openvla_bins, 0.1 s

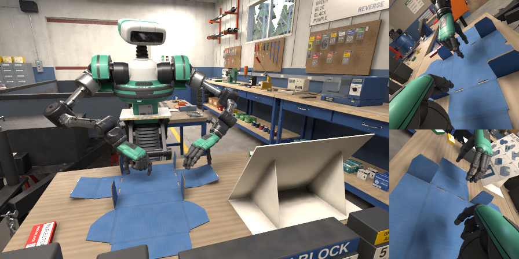R -224 170 851, -1 95 30, 100 3 -8, 47, tips 15 5 123, 15 89 124, 6 44 75, -9 40 66, -21 39 60. L 14 140 880, -13 97 21, 85 0 53, 96, tips 15 12 123, 21 -106 124, 4 -106 125, -12 -107 121, -28 -103 103. Base. Camera 1252, 0 -96 -29

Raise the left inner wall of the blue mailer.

128 128 128 128 128 128 125 128 128 128 128 128 128 128 128 128 128 128 128 128 128 128 137 129 130 126 127 130 255 128 128 128 128 128 128 128 128 128 128 128 128 128 128 128 128 128 128
